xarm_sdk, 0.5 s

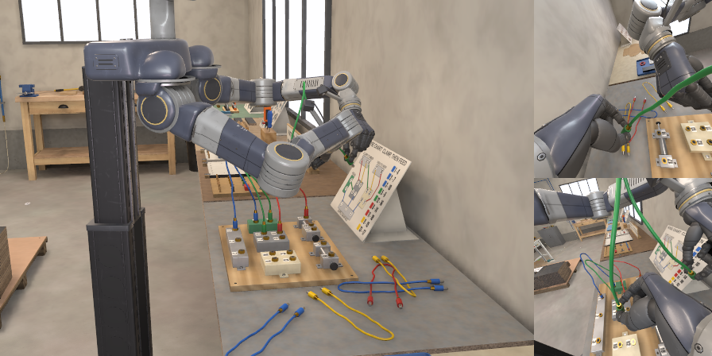R 353 96 1160, -71 16 -69, 21 98 1, 1, tips 11 35 124, 16 59 126, 6 45 62, -10 44 55, -22 42 50. L 515 174 1168, -22 -18 -96, -55 83 -3, 1, tips 12 -35 125, 16 -59 126, 7 -45 63, -10 -43 55, -22 -42 51. Base. Camera 386 -1482 1524, -6 97 -25, 100 6 -1
right.set_servo_cartesian([352.6, 96.3, 1159.7, 179.6, -46.7, 167.9])
right.set_gripper_position(13)
right.move_thumb(10.9, 35.4, 124.3)
right.move_index(15.9, 58.9, 125.5)
right.move_middle(6.4, 44.8, 62.1)
right.move_ring(-9.9, 43.6, 55.2)
right.move_little(-21.9, 42.0, 50.4)
left.set_servo_cartesian([514.8, 174.2, 1167.9, -178.2, -16.3, -146.8])
left.set_gripper_position(13)
left.move_thumb(12.3, -35.3, 124.6)
left.move_index(15.6, -58.7, 126.0)
left.move_middle(6.6, -44.7, 62.8)
left.move_ring(-9.8, -42.9, 55.5)
left.move_little(-22.0, -41.7, 50.8)
base.move(0.0, 0.0, 0.0)

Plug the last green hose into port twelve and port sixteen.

right.set_servo_cartesian([352.1, 97.6, 1159.7, 179.6, -46.6, 167.9])
right.set_gripper_position(0)
right.move_thumb(16.9, 52.4, 118.2)
right.move_index(18.5, 42.5, 119.7)
right.move_middle(6.4, 44.9, 62.1)
right.move_ring(-10.0, 43.8, 54.9)
right.move_little(-21.5, 42.0, 50.4)
left.set_servo_cartesian([514.4, 175.7, 1168.0, -178.2, -16.3, -146.8])
left.set_gripper_position(0)
left.move_thumb(16.7, -54.1, 118.6)
left.move_index(19.0, -40.7, 119.7)
left.move_ring(-9.9, -42.6, 56.0)
left.move_little(-21.2, -40.8, 51.3)
base.move(-0.1, 0.2, 0.0)
